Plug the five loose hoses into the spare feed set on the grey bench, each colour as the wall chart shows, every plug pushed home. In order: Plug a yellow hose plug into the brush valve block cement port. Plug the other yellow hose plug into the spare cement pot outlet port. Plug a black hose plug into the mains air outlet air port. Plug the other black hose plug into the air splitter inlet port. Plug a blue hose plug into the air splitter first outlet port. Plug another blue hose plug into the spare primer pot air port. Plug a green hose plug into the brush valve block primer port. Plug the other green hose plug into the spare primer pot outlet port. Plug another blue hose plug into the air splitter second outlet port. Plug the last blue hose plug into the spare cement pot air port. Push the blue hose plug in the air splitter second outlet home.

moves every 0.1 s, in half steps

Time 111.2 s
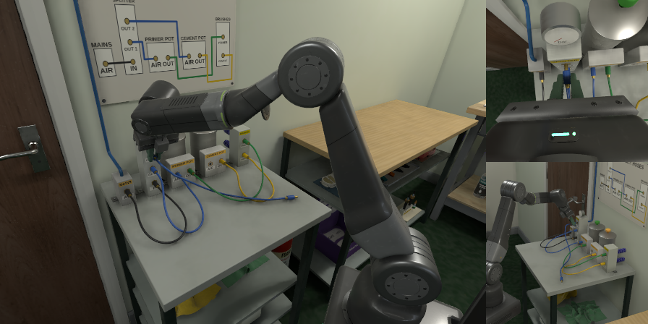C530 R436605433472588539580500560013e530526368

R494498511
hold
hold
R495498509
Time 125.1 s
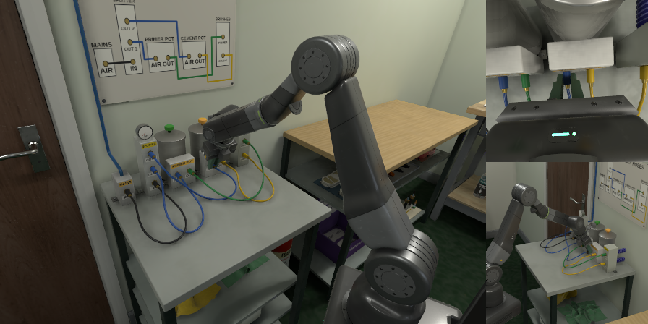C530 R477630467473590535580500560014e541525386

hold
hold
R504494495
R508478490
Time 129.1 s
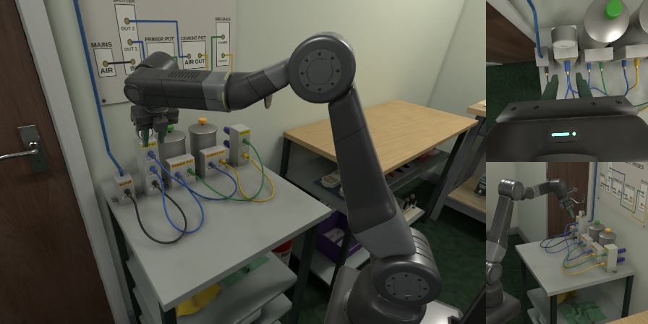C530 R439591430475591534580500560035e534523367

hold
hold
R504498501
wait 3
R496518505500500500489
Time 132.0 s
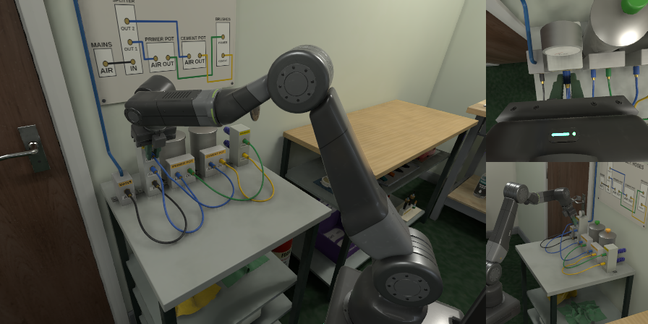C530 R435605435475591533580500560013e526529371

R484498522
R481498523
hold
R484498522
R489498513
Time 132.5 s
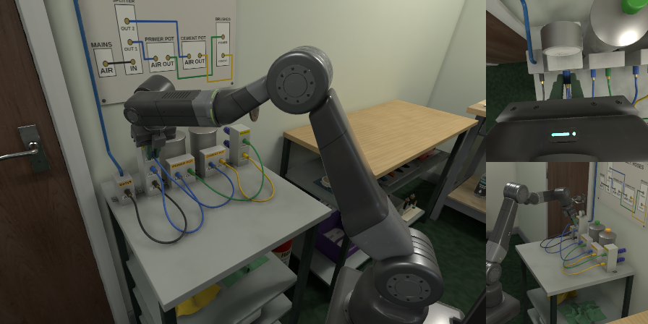C530 R435605435476591533580500560013e525529371

R496498505503500503500
R501498498501500503500
R506498496
R506498496500500500500
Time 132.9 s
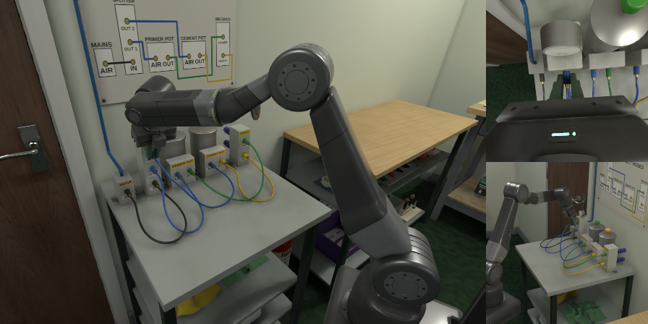C530 R435605435474591534580500560013e527528371

hold
hold
R503498499500500500500
R501498503500500500510
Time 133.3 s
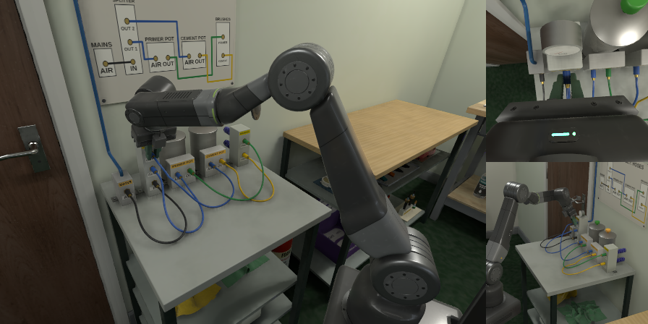C530 R435605435475591534580500560013e527528371

R499498502
hold
hold
hold
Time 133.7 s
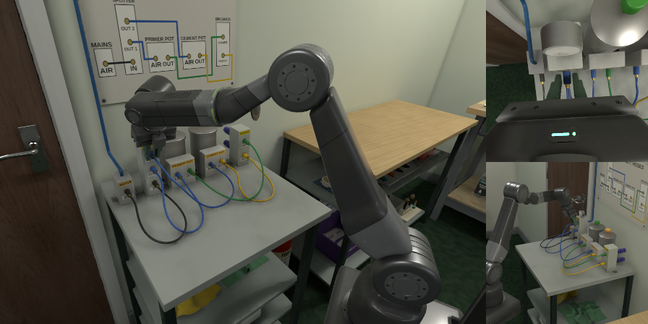C530 R435605435475591534580500560023e527528371

hold
R505494498
R510474491
R516452480
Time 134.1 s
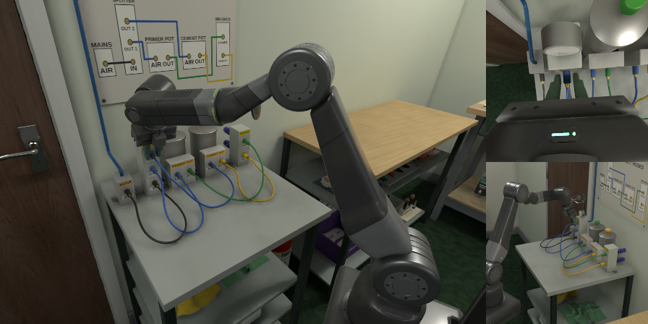C530 R435603435475591534580500560023e528527370

R524436468
R533432461
R541442462
R548456466500500500511
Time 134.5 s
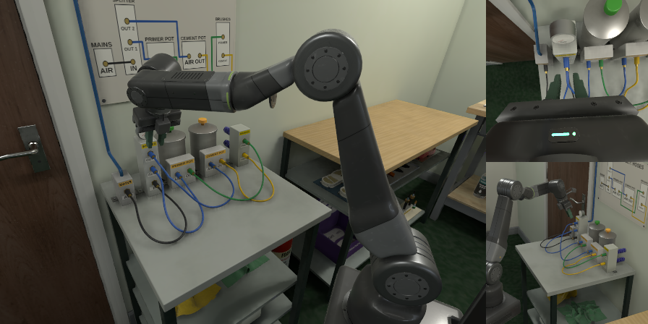C530 R442590427475591534580500560023e537521365

R560462481
R569462497
R566468507
R552476508
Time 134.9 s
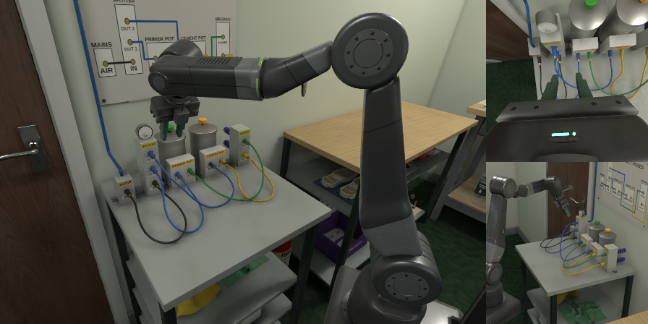C530 R453583426474591534580500560035e549515362

R530488505
hold
hold
hold
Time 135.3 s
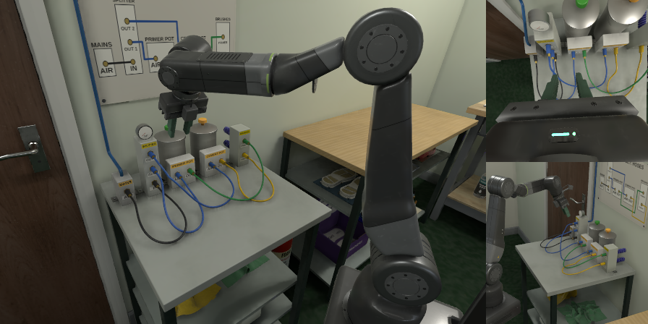C530 R458581426474591534580500560034e552514361

hold
hold
hold
hold
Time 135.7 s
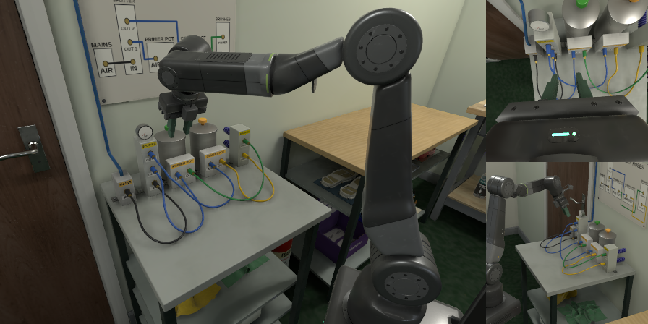C530 R458581426475591534580500560034e552514361

hold
hold
hold
hold
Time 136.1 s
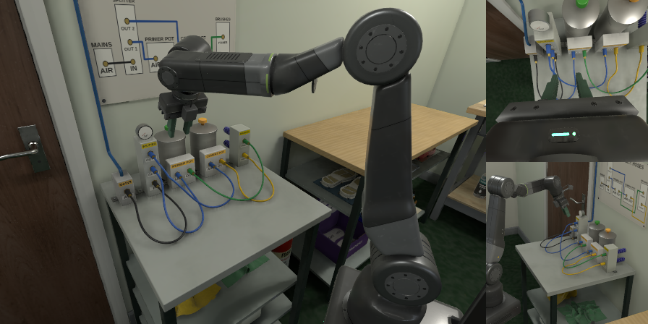C530 R458581426475591534580500560034e552514361

done
